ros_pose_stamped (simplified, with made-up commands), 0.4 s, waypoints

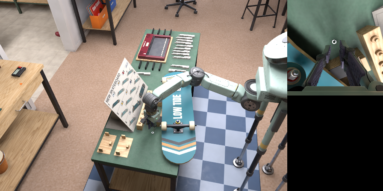R 794 229 60, 0 0 -100, 86 -51 0, 22. Base. Camera 537 1146 1346, 21 -66 -72, -97 -24 -7
pose: {position: {x: 0.7942, y: 0.2291, z: 0.0603}, orientation: {x: -0.870, y: -0.494, z: 0.000, w: 0.003}}
gripper: {position: 0.0219}
base: {forward: 0.0000, left: 0.0000, turn_left: 0.000}

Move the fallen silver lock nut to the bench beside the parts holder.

pose: {position: {x: 0.7912, y: 0.2293, z: 0.0186}, orientation: {x: -0.872, y: -0.490, z: -0.002, w: -0.003}}
